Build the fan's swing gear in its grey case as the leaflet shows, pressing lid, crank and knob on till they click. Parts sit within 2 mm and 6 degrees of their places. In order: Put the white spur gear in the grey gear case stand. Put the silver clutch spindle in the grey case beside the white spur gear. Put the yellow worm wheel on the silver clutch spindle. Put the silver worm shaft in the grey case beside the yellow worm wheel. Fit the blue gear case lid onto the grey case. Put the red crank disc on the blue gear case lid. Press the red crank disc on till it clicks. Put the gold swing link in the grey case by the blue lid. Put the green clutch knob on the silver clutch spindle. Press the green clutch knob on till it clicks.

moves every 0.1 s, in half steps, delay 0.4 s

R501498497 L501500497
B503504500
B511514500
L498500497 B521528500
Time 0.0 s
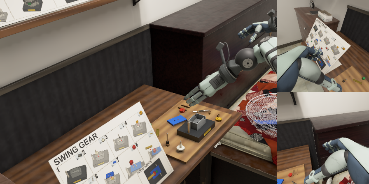C528 R612634611424563483478500598081t513490603i518589604m503590605r489590602e708628611 L540639501463567565573477565081t513510603i518411604m503411605r489410602e591595427

B528538499
B530541499
B527537500
B520527500
B510513500
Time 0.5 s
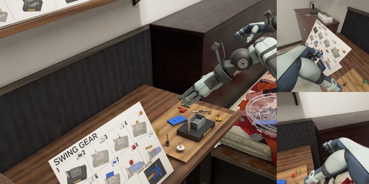C528 R602634607424562483478500598081t513490603i518589604m503590605r489590602e696627606 L530638496463567565573478565081t513510603i518411604m503411605r489410602e579596422

hold
hold
hold
hold
hold
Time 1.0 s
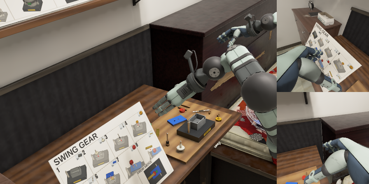C528 R587634601424563483478500598081t513490603i518589604m503590605r489590602e683628601 L515639490464567565573477564081t513510603i518411604m503411605r489410602e566595417

hold
hold
R506498499
hold
hold
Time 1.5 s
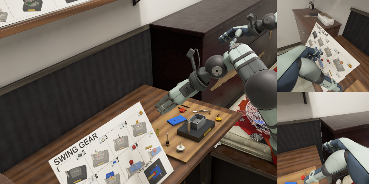C528 R587634601424563483478500598081t513490603i518589604m503590605r489590602e683628601 L515639490464567565573477565081t513510603i518411604m503411605r489410602e566595417

hold
Ri499500500m500489500r500496501
Ri497500500m500467492r500476499
Ri496500500m501452473r501449481
Ri496500500m502459461r502450459
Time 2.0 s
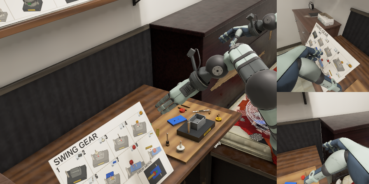C528 R587634601424563483478500598081t513490603i518589604m503590605r489590602e683628601 L515639491463567565573477564081t513510603i518411604m503411605r489410602e566595417

Rm502479465r503470458
Rr502492471
hold
Rr500500495
R494504490501496497500t500502501i500497501
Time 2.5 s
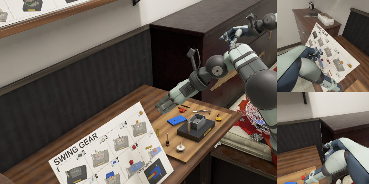C528 R588634601424563483478500598061t513490603i513588604m505538570r492534568e683628601 L515639491463567565573477564081t513510603i518411604m503411605r489410602e566595417

R475516468503486489500t500506501i500494501e479484503
R457530444505476484500t500509501i500491501e464472502
R444540429507470480500t500511501i500490500e454458496
R438544423511468478500t500509501i500494499e443450493
R436546419512466477500t500506499
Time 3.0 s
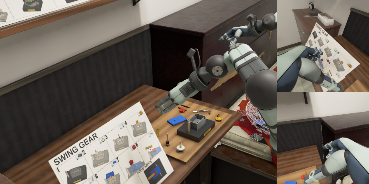C528 R586635599427565480474500597057t513491604i513585605m505537563r492534556e682626601 L516639491463567565573477564081t513510603i518411604m503411605r489410602e566595417

R436548419512464477500t500505499i500496499
R437548421513466479500t500507499i500493499
R437550421514466480500t500510500i500490500
R439550420515466482500t500510500i500489500
R440550422517466481500t500510500i500489500
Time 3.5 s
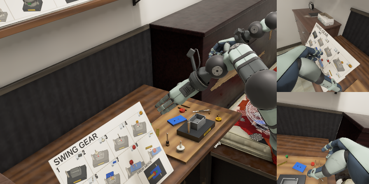C528 R570647579449580469447500585039t513504605i513573606m505537563r492534556e666614599 L515639490463567565573477565081t513510603i518411604m503411605r489410602e566595417

R440550422518466483500t500509500i500495500
R440554422519466485500t500509500i500495500
R440556422520466486500t500501499
R442556422523466487500t500505498i501491498m500500498r500500498
R443558424524466489500t500502500i500498500m499500500r500499500
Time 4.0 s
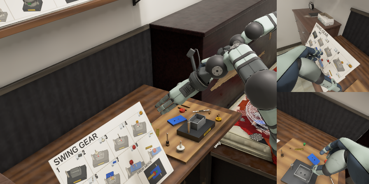C528 R554661559474592469424500565018t513517605i513558605m505537563r492534556e641604590 L515639490463567565573477565081t513510603i518411604m503411605r489410602e566595417

R443560424522466490500t500501500i500499500
R447564427523466492500t500504499i500497499m500500499r500500499
R452566431524466493500t499500500i499501500m500500501r500501500
R459566440520468495500t500501500i500499500
R467560454517476497500t500504500i500497500m500500499r500500499e442538455
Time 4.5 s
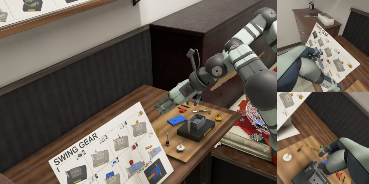C528 R539677539494598484408500538010t513523604i513554605m505537562r492533555e615603574 L515639490463567565573477565081t513510603i518411604m503411605r489410602e566595417

R480554472511486499500t500500501i500501501m501500500r500500501
R490542483m501500500
R499522494m500500501
R502506499499500503500
hold
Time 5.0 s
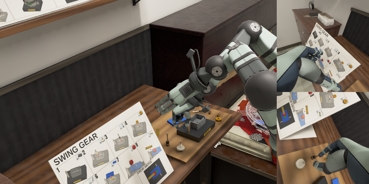C528 R528694525501600500401501515006t513526604i513551605m505537561r492534554e598611560 L515639490463567565573477564081t513510603i518411604m503411605r489410602e566595417

hold
R508518507
R512538509
R511544508
R506540503
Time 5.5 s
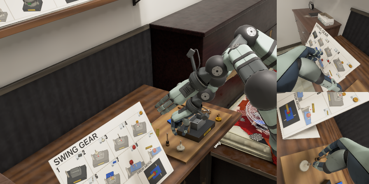C528 R528697524500600500401500514009t513524605i513554606m505537562r492534556e597613559 L515639490463567565573477564081t513510603i518411604m503411605r489410602e566595417

R504532500
R503524501
hold
R503502501
hold
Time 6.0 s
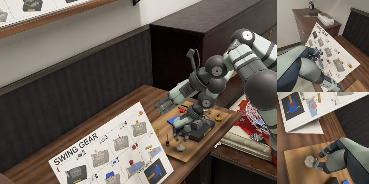C528 R529707526500600500401500514009t513524605i513554606m505537562r492534556e594618560 L515639490463567565573477564081t513510603i518411604m503411605r489410602e566595417

hold
hold
hold
R504498503
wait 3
Rt500505500i500495500
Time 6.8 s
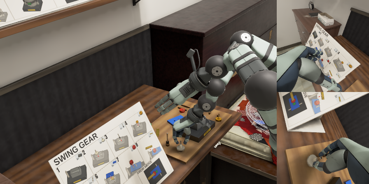C528 R529709526500600500401500514009t513524605i513554606m505537562r492534556e593619560 L515639490463567565573477564081t513510603i518411604m503411605r489410602e566595417

Rt500507500i500494500
Ri501493500
R504498500t500506500i501493500
Rt500506499i501493499
Rt500506499i500496499
Rt500505498i501494498r500500499
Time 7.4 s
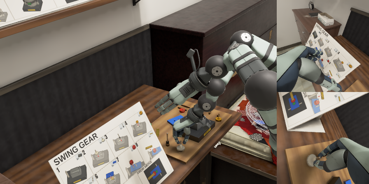C528 R529709526500600500401500514001t513529605i513549606m505537562r492534556e593619560 L515639490463567565573477564081t513510603i518411604m503411605r489410602e566595417

Rt501507497i501492497m500500497r500500497
Rt501506498
hold
Ri501494498m500500497r500500498
hold
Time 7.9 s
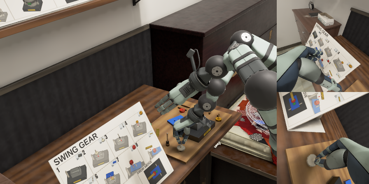C528 R530708526500600500401500514000t512531605i514546606m505537562r492534555e594619560 L515639490463567565573477564081t513510603i518411604m503411605r489410602e566595417

hold
R503484501m500500498r500500498
R504468503
R510442513500498500500
R519422526500494500500
R530414545500492500500e560456549
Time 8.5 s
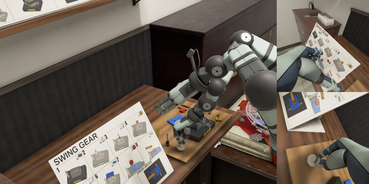C528 R530708526500600500401500514000t513531605i514545606m505537557r492534552e594618560 L515639490463567565573477564081t513510603i518411604m503411605r489410602e566595417

R540418562500494500500e569462562
R548430576500494500500
R552444583500492500500
R554472587500492500500
R553496585500494500500
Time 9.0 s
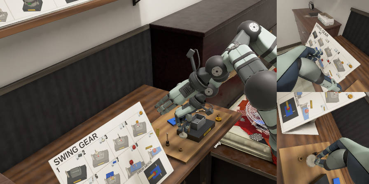C528 R534691532500600500401500510000t513531605i514545606m505537556r492534550e607608570 L515639490464567565573477564081t513510603i518411604m503411605r489410602e566595417

R542526566502494499500
R527548544
R515554522500498500500
R507542508500498500500e493530520
R503522501
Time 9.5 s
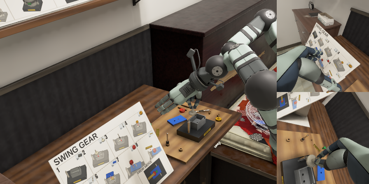C528 R547683554499600500400499504000t513531605i514545606m505537556r492534550e626607587 L515639490463567565573477564081t513510603i518411604m503411605r489410602e566595417

hold
hold
hold
R502500499
R500502500497500499500
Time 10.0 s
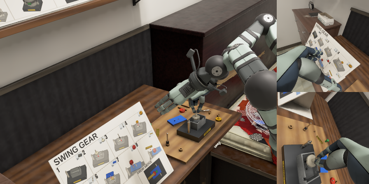C528 R549693558500600500400500502000t513531605i514545606m505537556r492534550e625612591 L515639490464567565573477564081t513510603i518411604m503411605r489410602e566595417

R498506501495500498500
R498506501494500497500
R498506501
R499508498
R501510497
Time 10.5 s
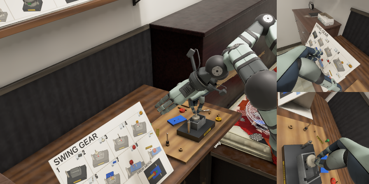C528 R549694558501600498400501502000t513531605i514545606m505537556r492534550e625613592 L515639490463567565573477564081t513510603i518411604m503411605r489410602e566595417

R503510498
R503510501
R503510501
R502508499
R502508499
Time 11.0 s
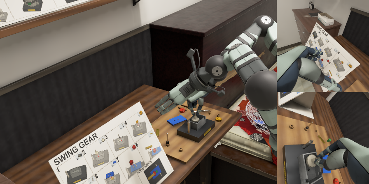C528 R549696558502600497400502502000t513531605i514545606m505537556r492534550e624615592 L515639490463567565573477564081t513510603i518411604m503411605r489410602e566595417

R502510499
R502510499
R502510499
R503508501
R503508501
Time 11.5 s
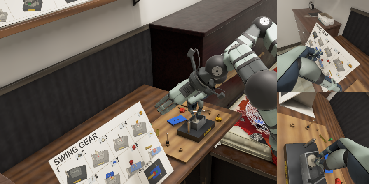C528 R549699558502600497400502502000t513531605i514545606m505537556r492534550e623616593 L515639490463567565573477564081t513510603i518411604m503411605r489410602e566595417

hold
hold
Ri501495498r500501499
Rt501505498i501496499r500501500
R502498499t501504499i501497499
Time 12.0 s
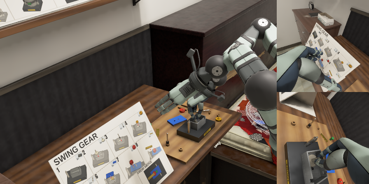C528 R549702558502600497400502502000t513531605i514545606m505537556r492534550e622617593 L515639490463567565573477564081t513510603i518411604m503411605r489410602e566595417

Rt500501500i500498500r500499501
Rt500499500i500499499r500499500
R502498499t500499500i500500499
Rt500499500i500500499
Rt500499500i500503500
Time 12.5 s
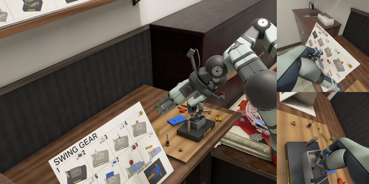C528 R549702558502600497400502502000t513531605i514547606m505537556r492535550e622617593 L515639490463567565573477564081t513510603i518411604m503411605r489410602e566595417

Rt500498499i499506499
Rt500494499i498512498m500500502r500500502
Rm500500504r500500504
Rt500497500i499507500m500500502
Ri500502501m500500502r500500503
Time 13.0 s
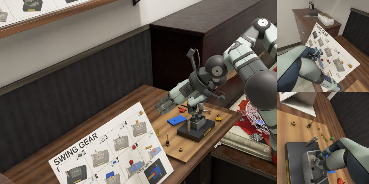C528 R549702558502600497400502502001t512528605i514546606m505537556r492534550e622617593 L515639490463567565573477564081t513510603i518411604m503411605r489410602e566595417

R502498499i500499501m500500502r500500502
R502494499
R497476495m500500502
R487460489500498500500m500500502
R466454473500494500500
R444460458503492501500
